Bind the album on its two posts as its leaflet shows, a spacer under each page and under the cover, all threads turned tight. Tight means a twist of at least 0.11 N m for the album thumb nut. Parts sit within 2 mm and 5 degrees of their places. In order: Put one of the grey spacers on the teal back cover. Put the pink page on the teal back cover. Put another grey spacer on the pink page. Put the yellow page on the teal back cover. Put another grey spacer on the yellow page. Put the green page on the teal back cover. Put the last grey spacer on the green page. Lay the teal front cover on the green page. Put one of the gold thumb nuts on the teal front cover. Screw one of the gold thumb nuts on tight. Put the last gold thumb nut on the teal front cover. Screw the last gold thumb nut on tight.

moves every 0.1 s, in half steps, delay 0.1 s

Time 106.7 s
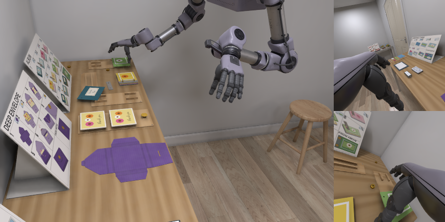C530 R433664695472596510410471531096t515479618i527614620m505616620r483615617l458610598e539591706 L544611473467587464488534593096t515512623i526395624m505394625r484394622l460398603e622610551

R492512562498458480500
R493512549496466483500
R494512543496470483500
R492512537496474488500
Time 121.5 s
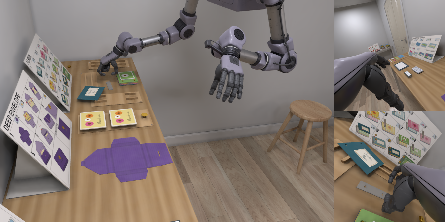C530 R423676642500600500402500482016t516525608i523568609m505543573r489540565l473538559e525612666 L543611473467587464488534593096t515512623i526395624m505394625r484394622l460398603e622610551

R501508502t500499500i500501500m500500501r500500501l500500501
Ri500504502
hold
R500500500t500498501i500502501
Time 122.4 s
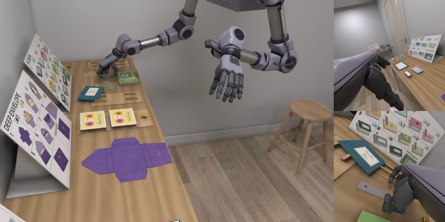C530 R423675642497600500402497480017t516524609i523569610m505543574r489540566l473538559e527612668 L543611473467587464488534593096t515512623i526395624m505394625r484394622l460398603e622610551

R523458501506452540500
R528466502511444544500
R527474500514440541500
R526482499520436535500
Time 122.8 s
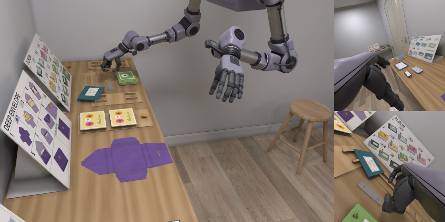C530 R427666643471596501418475448017t516524609i523569610m505543574r489540566l473538559e537609680 L544611473467587464488534593096t515512623i526395624m505394625r484394622l460398603e622610551

R526486502525434529500
R524488503529434516500
R523490501532432507500
R522494499532430497500
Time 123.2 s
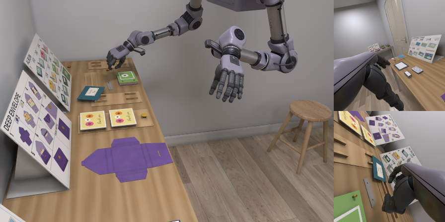C530 R432663643455589500455477414017t516524609i523569610m505543574r489540566l473538559e535602692 L544611473467587464488534593096t515512623i526395624m505394625r484394622l460398603e622610551

R522498499531432488500
R520500501529432482500
R519504499527432476500
R519512499525432473500
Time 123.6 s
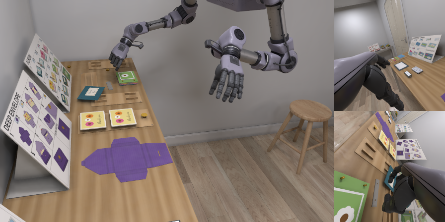C530 R436663643461592499500499400017t516524609i523569610m505543574r489540566l473538559e524599695 L544611473467587464488534593096t515512623i526395624m505394625r484394622l460398603e622610551

R517518500522434475500
R513522501516450481500
R509522499510468486500
R506516498504484492500
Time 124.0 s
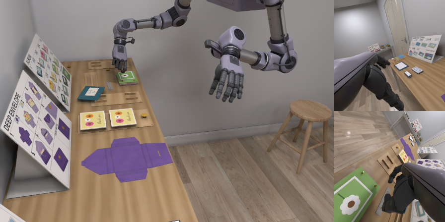C530 R440667643474597499539510409017t516524609i523569610m505543574r489540566l473538559e515602685 L543611473467587464488534593096t515512623i526395624m505394625r484394622l460398603e622610551

hold
hold
hold
B500499501
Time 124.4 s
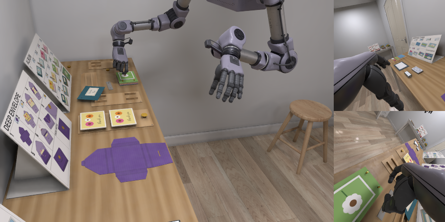C530 R441668642477597499544510411017t516524609i523569610m505543574r489540566l473538559e514603683 L544611473467587464488534593096t515512623i526395624m505394625r484394622l460398603e622610551

B497496506
B492488516
B486479529
B481469542
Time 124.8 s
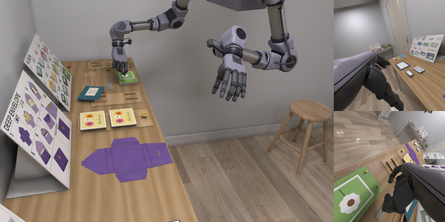C530 R440669642477597498548510413017t516524609i523569610m505543574r489540566l473538559e511603686 L550611477469587463484534593096t515512623i526395624m505394625r484394622l460398603e624610558

B477462552
B473454562
B470448570
B468444576
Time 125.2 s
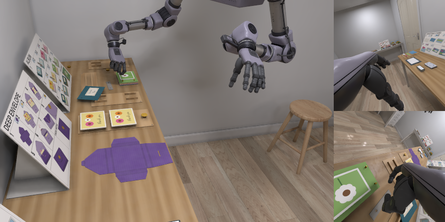C530 R435669639478597495562510422017t516524609i523569610m505543574r489540566l473538559e498603695 L572611496475587458468534589096t515512623i526395624m505394625r484394622l460398603e632610588

B466441579
B466439582
B466439582
B467442579
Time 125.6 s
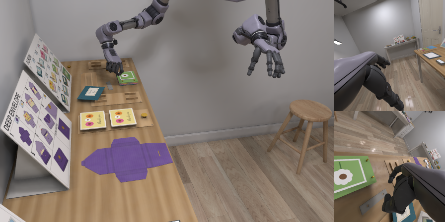C530 R430669635479597490578510438017t516524609i523569610m505543574r489540566l473538559e479603703 L596611526485587454449533579096t515512623i526395624m505394625r484394622l460398603e634610630

B467444577
B470448570
B473453563
B477461553
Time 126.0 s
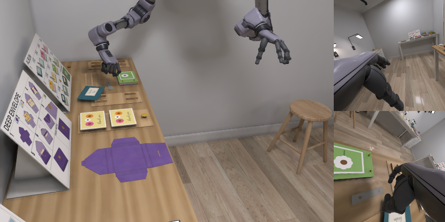C530 R427669631482597486589510455017t516524609i523569610m505543574r489540566l473538559e461603707 L611611558495587452434533567096t515512623i526395624m505394625r484394622l460398603e627610667

B481469544
B486478531
B491486519
hold
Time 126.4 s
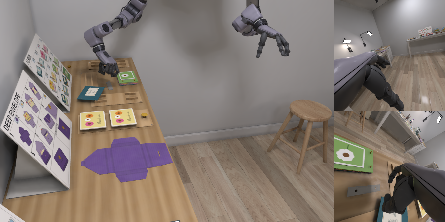C530 R425668628483597484593510464017t516524609i523569610m505543574r489540566l473538559e452603707 L616611574500587451428534560096t515512623i526395624m505394625r484394622l460398603e621610684

hold
hold
hold
R498500501
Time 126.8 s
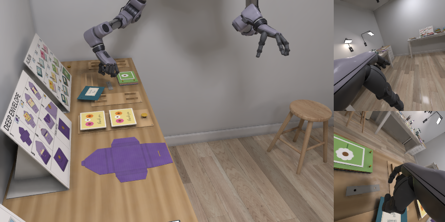C530 R425668627484597484593510464017t516524609i523569610m505543574r489540566l473538559e452603707 L616611573500587451428534560096t515512623i526395624m505394625r484394622l460398603e620610684

hold
hold
R502502503504490499500
R503508505509476499500
R507514507514462495500
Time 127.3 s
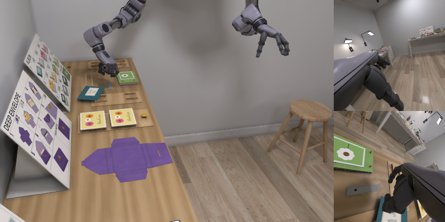C530 R426669628484598485594510469017t516524609i523569610m505543574r489540566l473538559e452604704 L616611574500587451428534560096t515512623i526395624m505394625r484394622l460398603e620610684

R507518510519454492500
R507524510522450489500
R506528508522452487500
R506528505518464487500
